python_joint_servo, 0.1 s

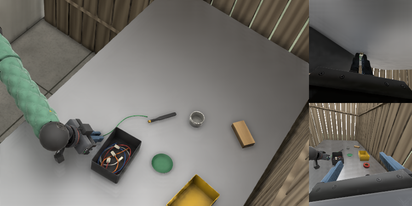R joints 23 -1 -5 86 80 -71 92, 863 19 244, 28 96 -7, 91 -24 33, 110. L joints 3 20 -16 104 -30 -97 83, 660 412 17, 25 72 -65, -94 33 0, 9. Torso joints 916. Camera 1108 -235 1405, -23 52 -82, 79 59 16
right.servo_j([0.404, -0.020, -0.092, 1.507, 1.389, -1.238, 1.611])
right.gripper.move(0.110)
left.servo_j([0.044, 0.350, -0.280, 1.810, -0.518, -1.685, 1.452])
left.gripper.move(0.009)
torso.move(0.916)

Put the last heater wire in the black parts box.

left.servo_j([0.045, 0.352, -0.275, 1.833, -0.516, -1.703, 1.436])
left.gripper.move(0.000)
